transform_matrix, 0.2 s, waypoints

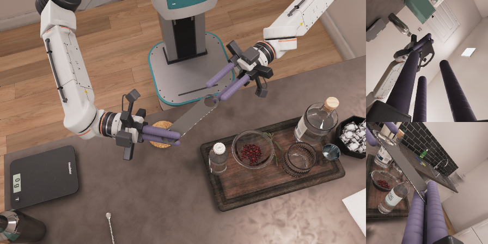R 825 -211 270, 48 88 0, 0 0 100, 8. L 741 -80 276, 47 -88 0, 76 40 50, 44. Camera 1114 -216 967, -42 4 -91, 26 96 -8
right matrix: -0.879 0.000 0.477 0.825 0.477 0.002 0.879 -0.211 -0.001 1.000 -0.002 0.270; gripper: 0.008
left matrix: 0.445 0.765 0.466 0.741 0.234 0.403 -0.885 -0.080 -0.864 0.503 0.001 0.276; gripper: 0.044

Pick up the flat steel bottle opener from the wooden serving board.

right matrix: -0.879 0.000 0.478 0.825 0.478 0.000 0.879 -0.211 0.000 1.000 0.000 0.270; gripper: 0.004
left matrix: 0.448 0.767 0.458 0.751 0.220 0.402 -0.889 -0.095 -0.866 0.499 0.011 0.275
